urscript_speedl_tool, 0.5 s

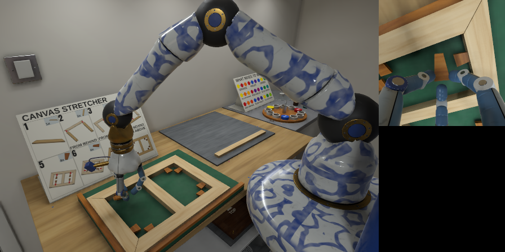R -194 465 543, -2 100 -1, 12 1 99, 20, tips 0 -20 147, 17 11 148, -12 6 145. Base. Camera 1325, -1 42 91, 100 2 0

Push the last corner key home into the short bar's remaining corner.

speedl(in_tool([0.002, -0.001, 0.003, 0.00, 0.00, 0.00]), a=5)
rq_move(247)
set_thumb([0.000, 0.000, 0.000])
set_index([0.000, 0.000, 0.000])
set_middle([0.000, 0.000, 0.000])
set_base([0.000, 0.000, 0.000])
